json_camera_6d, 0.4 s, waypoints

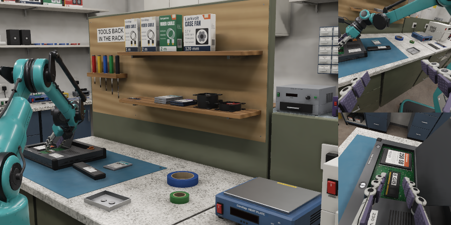R -505 141 1710, -52 58 63, 72 -12 69, 42. L -695 74 1306, 94 29 20, 26 -22 -94, 116. Camera 471, -1 -99 -16
{"right": {"position": [-0.505, 0.141, 1.710], "rotation": [-0.471, -0.809, 0.351, 0.715, -0.118, 0.689], "gripper": 0.042}, "left": {"position": [-0.695, 0.074, 1.306], "rotation": [0.227, -0.933, 0.279, 0.263, -0.217, -0.940], "gripper": 0.116}}

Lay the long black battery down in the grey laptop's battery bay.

{"right": {"position": [-0.446, 0.122, 1.636], "rotation": [-0.470, -0.811, 0.349, 0.716, -0.119, 0.688], "gripper": 0.050}, "left": {"position": [-0.694, 0.073, 1.306], "rotation": [0.228, -0.933, 0.278, 0.263, -0.216, -0.940], "gripper": 0.116}}
